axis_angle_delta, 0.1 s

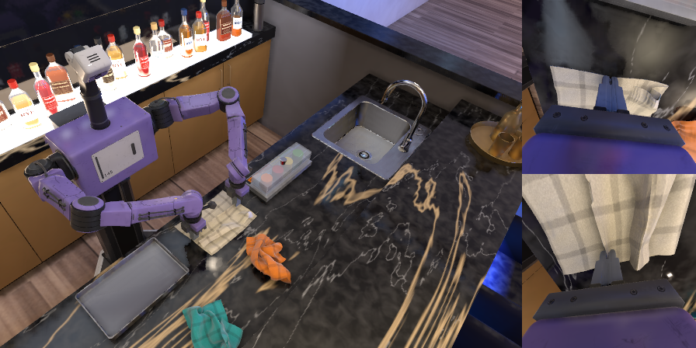R 473 49 15, 0 0 -100, 100 0 0, 3. L 477 285 15, 0 0 -100, 100 0 0, 3. Base. Camera 1121 -455 1261, -40 55 -73, 75 65 8

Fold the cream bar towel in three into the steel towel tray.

right position: 0.2 -0.2 2.5; rotation: 0.89 0.32 0.33 0.1; gripper: 0.0
left position: 0.0 0.0 2.5; gripper: 0.5
base: 0.0 0.0 0.0
